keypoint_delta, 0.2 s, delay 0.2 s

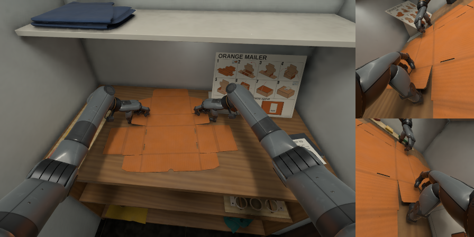R 136 588 583, -20 98 9, -87 -22 45, 30, tips 17 14 108, 27 78 109, 6 44 75, -13 40 67. L -192 588 574, 20 97 12, -84 23 -49, 30, tips 17 -14 108, 27 -78 109, 6 -44 75, -13 -40 67. Base. Head 0 46. Camera 597, 0 72 70, 100 0 0

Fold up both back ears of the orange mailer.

R497499500497499502505500498t500500500i500499500m500500499r500500500 L500488499510499505501498501t500500500i500501500m500500500r500500500 B500500500
